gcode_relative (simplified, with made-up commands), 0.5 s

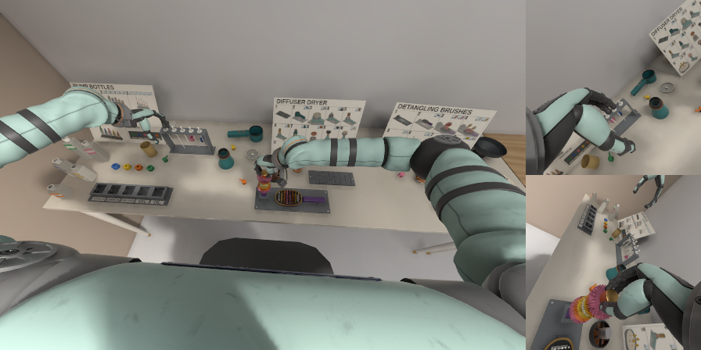R 398 23 225, -1 0 -100, 50 87 -1, 17, tips 13 24 104, 21 53 105, 5 56 105. L 471 380 336, -1 -19 -98, -99 11 -1, 61, tips 13 -3 105, 18 -76 105, 3 -76 105. Base. Camera 63 7 771, 52 3 -85, 7 -100 0

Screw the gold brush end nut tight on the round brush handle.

T1 G91 G1 X1.8 Y0.2 Z0.9 A0.1 B-0.3 C-58.3 S2.4
T2 G91 G1 X-0.1 Y-0.4 Z0.2
